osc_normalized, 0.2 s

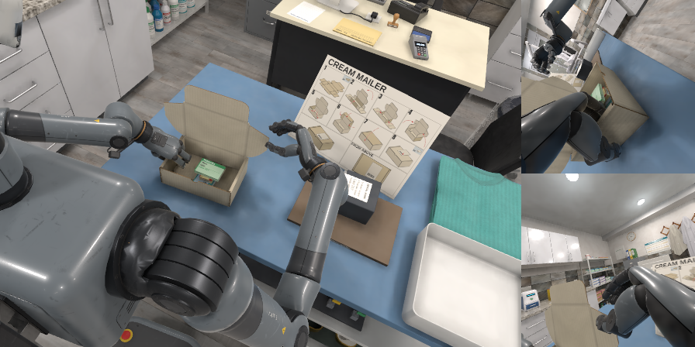R 575 -218 1084, 20 90 -40, 87 3 50, 29, tips 17 23 124, 25 68 125, 6 69 125, -15 68 121. L 530 63 899, 37 -5 -93, -3 100 -7, 35, tips 17 -21 124, 26 -72 125, 6 -72 125, -13 -41 64. Base. Camera -105 -315 1767, 62 10 -78, 31 -94 12

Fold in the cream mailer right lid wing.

[0.119, -0.058, 0.000, 0.215, 0.086, -0.204, 0.53, 0.001, 0.020, -0.003, -0.002, -0.009, -0.003, 0.000, -0.007, -0.003, 0.000, 0.000, 0.000, 0.001, -0.001, -0.008, 0.000, 0.000, 0.000, 0.28, 0.000, 0.000, 0.000, 0.000, 0.000, 0.000, 0.000, 0.000, 0.000, 0.000, 0.000, 0.000, 0.000, 0.000, 0.000]
